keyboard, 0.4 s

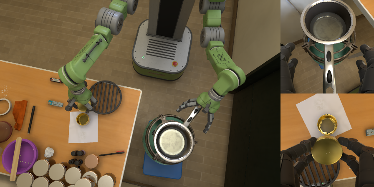R -268 888 175, -10 96 -26, -93 0 37, 39, tips 19 -27 145, 18 28 145, -18 32 146, -18 -33 146. L 232 891 117, -40 78 -49, -78 0 63, 126, tips 18 73 146, 18 -73 147, -18 -73 147, -18 73 147. Camera 1691, -1 97 25, 100 1 0

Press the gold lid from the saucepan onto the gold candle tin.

R> a15 f18 s35 i4 l2 x15 index 1 1 0 L> x30 thumb 0 -12 0 index 0 17 0 middle 0 17 0 ring 0 -17 0
